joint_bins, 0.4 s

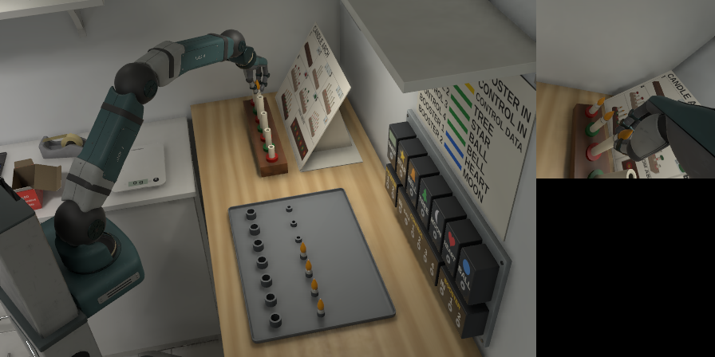R joints -12 42 64 37 0, 759 166 162, 0 0 -100, 98 21 0, 6, tips 15 36 124, 24 58 126, 6 56 124. Torso joints 568. Base. Camera -260 -1078 1131, 49 59 -64, 73 -68 -7

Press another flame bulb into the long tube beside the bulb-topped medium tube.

128 130 132 123 128 0 126 118 131 130 137 131 127 130 129 128 128 128 128
